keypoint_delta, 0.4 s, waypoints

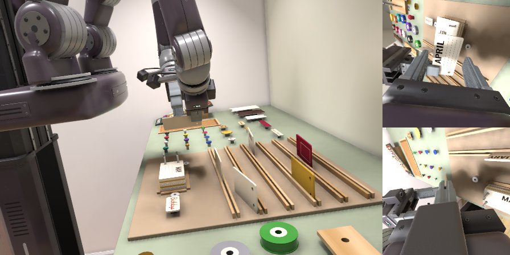R -6 148 735, -4 71 71, 4 71 -70, 2. L -53 141 771, 5 70 -71, -3 71 70, 70. Base. Camera 292, -3 23 97, 99 12 0

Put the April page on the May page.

R500500500500503497500497503 L508513486498500501499501500 B500500500
